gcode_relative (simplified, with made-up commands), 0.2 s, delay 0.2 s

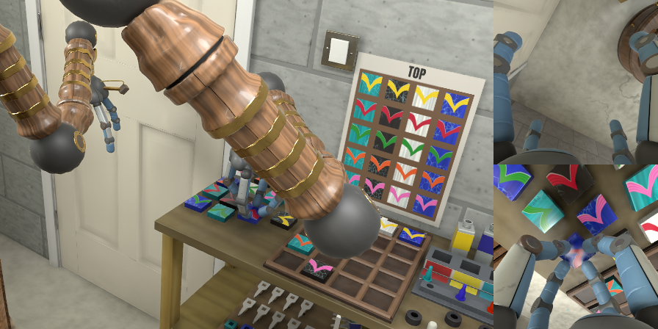R 558 -144 857, 0 0 -100, 23 -97 0, 31, tips 0 -25 178, 28 0 178, 0 27 178, -27 0 178. L 519 435 854, 0 0 -100, 0 -100 0, 195, tips 0 110 179, 110 0 179, 0 -110 179, -110 0 179. Base. Camera -280 -710 1461, 73 52 -44, 61 -78 10

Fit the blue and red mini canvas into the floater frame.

T1 G91 G1 X13.9 Y-26.5 Z3.5 A-0.5 B0.0 C14.6 S17.0
